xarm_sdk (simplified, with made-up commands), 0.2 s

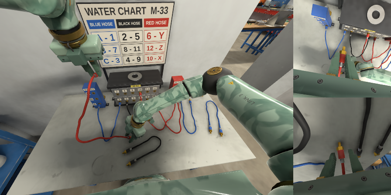R 338 62 36, -19 41 -89, -88 -47 -3, 32. L 456 138 376, 24 0 -97, 1 -100 1, 14. Base. Camera 135 -9 579, 66 -8 -75, -12 -99 0
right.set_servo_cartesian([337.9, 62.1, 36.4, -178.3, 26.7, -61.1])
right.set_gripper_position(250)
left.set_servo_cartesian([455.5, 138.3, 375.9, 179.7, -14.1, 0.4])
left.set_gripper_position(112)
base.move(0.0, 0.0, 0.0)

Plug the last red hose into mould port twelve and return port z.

right.set_servo_cartesian([336.9, 63.6, 35.5, -178.3, 26.8, -61.1])
left.set_servo_cartesian([456.1, 138.6, 375.4, 179.7, -14.1, 0.4])
left.set_gripper_position(0)
base.move(0.1, 0.0, 0.0)
